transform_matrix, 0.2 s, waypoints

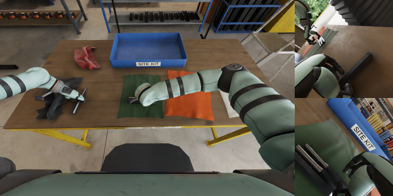R 432 8 14, 0 -4 -100, 100 -3 0, 12, tips 14 22 91, 15 56 92, 6 37 62. L 409 383 0, 0 0 -100, 11 99 0, 14, tips 14 -20 91, 15 -58 91, 5 -36 62. Base. Head 0 55. Camera 99 2 557, 52 0 -86, 0 -100 0
right matrix: 0.027 1.000 -0.005 0.432 0.999 -0.028 -0.039 0.008 -0.039 -0.004 -0.999 0.014; gripper: 0.012; thumb: 0.014 0.022 0.091; index: 0.015 0.056 0.092; middle: 0.006 0.037 0.062
left matrix: -0.994 0.112 0.002 0.409 0.112 0.994 0.000 0.383 -0.002 0.000 -1.000 0.000; gripper: 0.014; thumb: 0.014 -0.020 0.091; index: 0.015 -0.058 0.091; middle: 0.005 -0.036 0.062
base: 0.000 0.000 0.000
head: 0.000 0.959

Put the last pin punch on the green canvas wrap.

right matrix: 0.043 0.999 -0.008 0.431 0.998 -0.044 -0.038 0.003 -0.039 -0.006 -0.999 0.050
left matrix: -0.994 0.111 -0.004 0.409 0.111 0.994 -0.001 0.383 0.004 -0.002 -1.000 0.001; thumb: 0.014 -0.021 0.091; index: 0.015 -0.059 0.091
